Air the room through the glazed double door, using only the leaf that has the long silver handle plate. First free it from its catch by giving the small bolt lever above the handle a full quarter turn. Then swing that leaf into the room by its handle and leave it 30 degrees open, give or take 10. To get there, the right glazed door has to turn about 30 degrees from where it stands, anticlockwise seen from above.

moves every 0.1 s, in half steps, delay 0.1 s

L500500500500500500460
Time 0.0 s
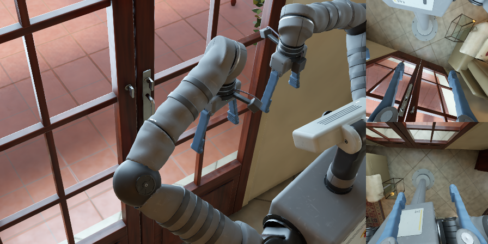C548 R580766523500600500570500572124e639734571 L533761481500600500430500428124e488726418

L491502499502500494460
L477506499505502482460
L457512496509504470500
L444518495513506461500
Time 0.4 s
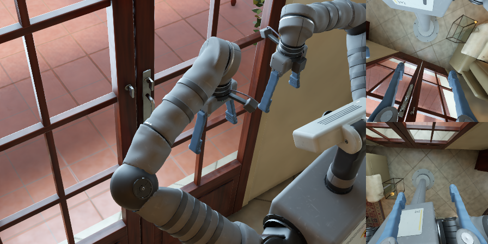C548 R580766523500600500570500572124e639734571 L530762481508600502430507429115e484731415

L438522494518504457460
L435524494520504454471
L436528497523504456500
L438530501527502458500
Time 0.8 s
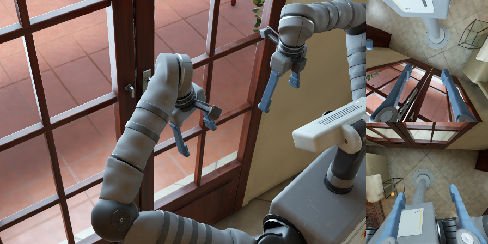C548 R580766523500600500570500572124e639734571 L521765480530595511432529432084e477742407

L445532505532502461500
L452530512535500463500
L461528520538498467500
L472524529539496468500
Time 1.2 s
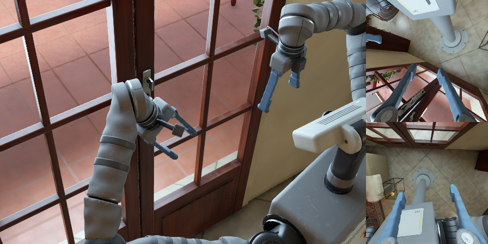C548 R580766523500600500570500572124e639734571 L512770481551582526441555441060e472759395

L480518539540494471500
L487514546542492472500
L492508554543488473500
L497504560543486473500
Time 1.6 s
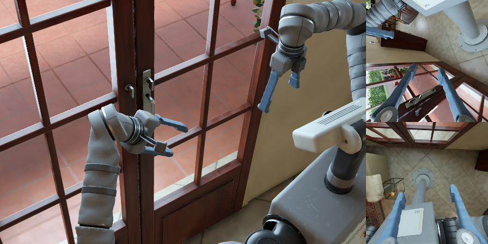C548 R580766523500600500570500572124e639734571 L509773489563562548456579457060e471775386

L500500567542482472500
L501496569539480473500e505548477
L502496572535476470500
L500498571534474469500
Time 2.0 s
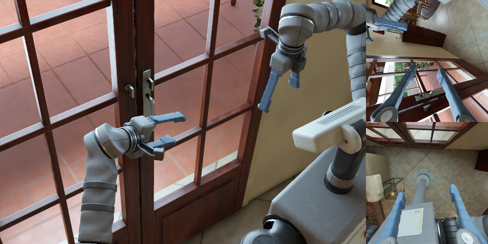C548 R580766523500600500570500572124e639734571 L509773499565542564470591470060e471782383

L495504571529470469500
L492510568526468467500
L490518565521466466500
L487528561519464467500
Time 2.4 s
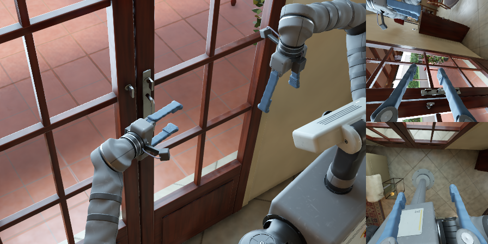C548 R580766523500600500570500572124e639734571 L508774511558519579491598483060e472789381

L482542558516462467500
L481556552516462467500
L479566548515460469500
L479570544517458473500
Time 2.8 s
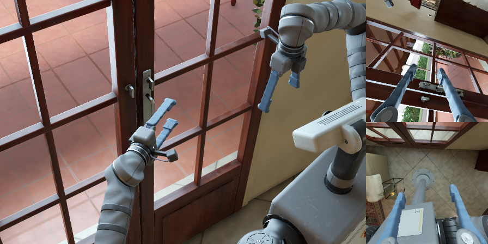C548 R580766523500600500570500572124e639734571 L505781520543502590513599492060e473797380

L479560541519458477500
L479542541523458482500
L474516541526458488500e491512540
L469494542527456491500e489512555
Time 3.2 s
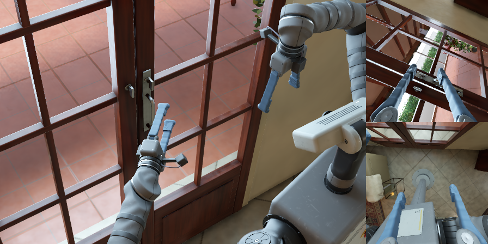C548 R580766523500600500570500572124e639734571 L502790528520487597526596508060e474803381

L464478541523454493500e489516569
L460470544519452496500e489516581
L459470545514450497500
L462474545506448499500
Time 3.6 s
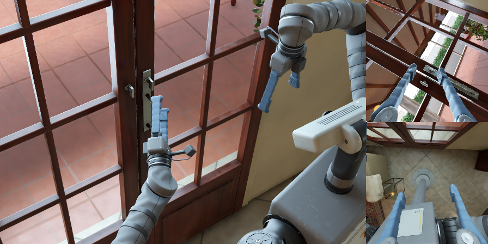C548 R580766523500600500570500572124e639734571 L495786536491472596524593529060e472806395

L468482543496448500500
L474492541487448501500
L485502538479452503500
L496512536471456505500
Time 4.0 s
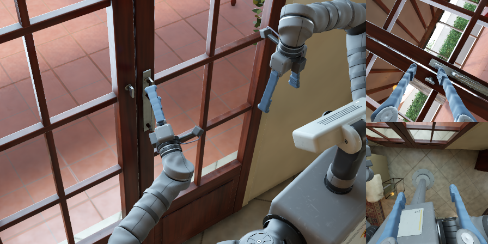C548 R580766523500600500570500572124e639734571 L491784542464476590515594531060e472808412

L508516529464464508500
L520522525460468510500e510472596
L524522518459476512500e506454587
L526520514463480514500e506442577
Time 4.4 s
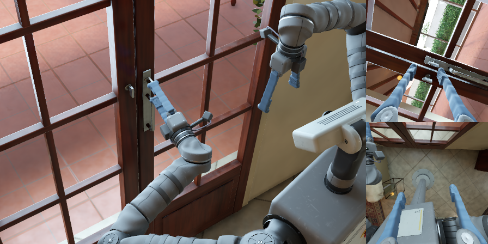C548 R580766523500600500570500572124e639734571 L492787546450490586506599515060e473806424

L521514508472486511500e505452555
L511508505482492505500e503470533
hold
L502500501
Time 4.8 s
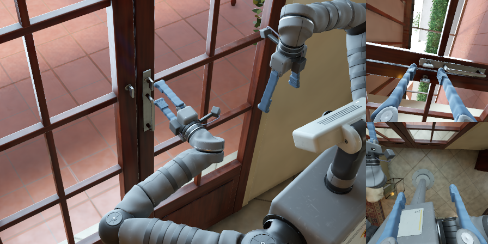C548 R580766523500600500570500572124e639734571 L496789548444500583500600500060e474798435

hold
hold
L487502517
L476504534
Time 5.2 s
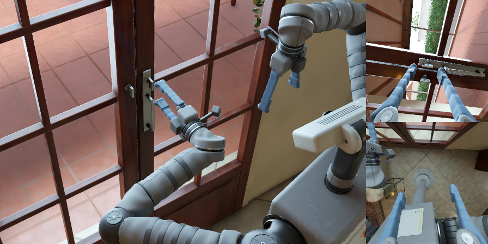C548 R580766523500600500570500572124e639734571 L495789548444500583500600500060e474798435

L468504546
L469502545
L476500534
L481500526
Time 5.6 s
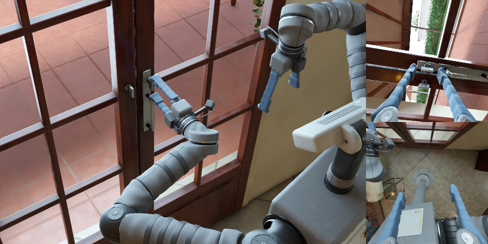C548 R580766523500600500570500572124e639734571 L491790555444500583500600500060e474796437

hold
L495500508
hold
L499500502500500500460
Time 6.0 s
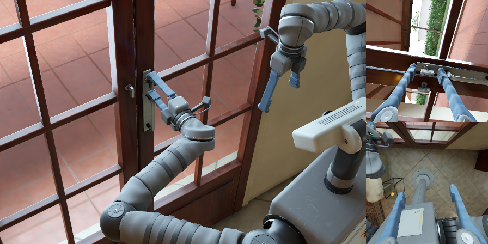C548 R580766523500600500570500572124e639734571 L489790558444500583500600500060e475795438

L500500500500500500460
L500500500500500500460
hold
L500500500500500500460
L500498500502500501462
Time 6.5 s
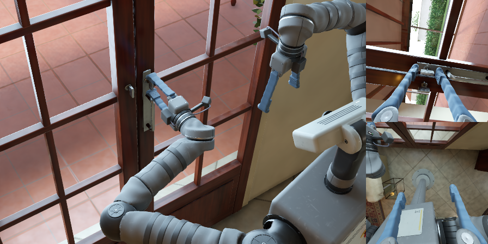C548 R580766523500600500570500572124e639734571 L489790558444501583501600500038e475795438

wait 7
L501496498
hold
hold
L500496500517500477500
L500496500533500452500
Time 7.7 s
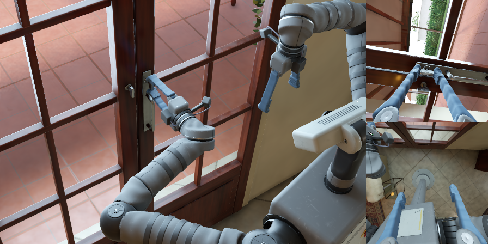C548 R580766523500600500570500572124e639734571 L489790558444500583501600500037e475795438

L500496500554500423500
L500496500566500404500
L500496500575500394500
L501496498578500388500
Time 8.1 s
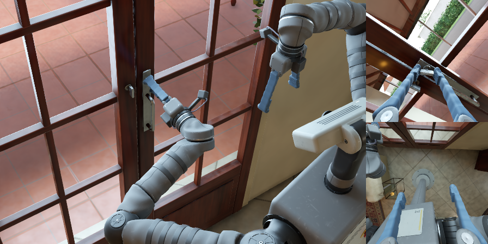C548 R580766523500600500570500572124e639734571 L489790558444501583549581532037e478809438

L501496498577498390500
L501496498571498396500
L501496498561498411500
L501498498551498428500
